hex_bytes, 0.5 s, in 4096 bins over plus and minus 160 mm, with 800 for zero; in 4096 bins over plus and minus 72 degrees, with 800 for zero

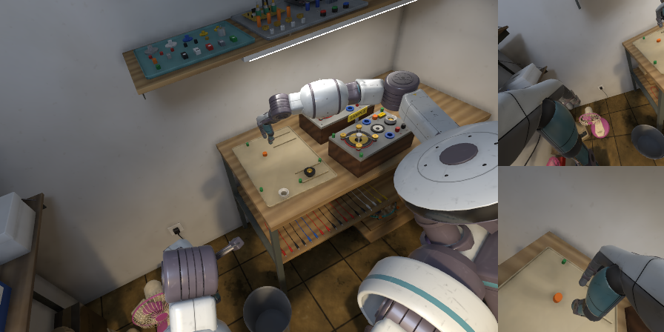R -44 843 1050, 0 100 0, -45 0 90, 17, tips 21 32 153, 23 84 155, 8 55 93. L -232 652 307, 0 100 0, 69 0 -72, 119, tips 21 14 152, 30 -130 154, 6 -130 154. Base. Camera 944, -11 69 72, 99 16 0

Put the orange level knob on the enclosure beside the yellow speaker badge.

8CB7F39DE800800800D96800800800800800800800800800800800800800800800000800800800800800800800800800800800800
